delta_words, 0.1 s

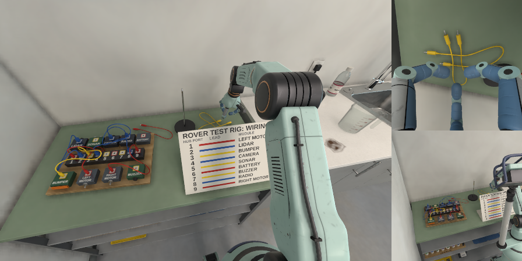R 170 555 644, -8 99 14, -100 -8 -2, 26, tips 0 -21 133, 18 11 133, -18 10 132. Base. Camera 1554, 0 73 68, 100 0 0

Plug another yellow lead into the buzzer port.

R right 5 down 14 away 2 ccw 5 open 3t500498500i500500500m499501500 B500500500
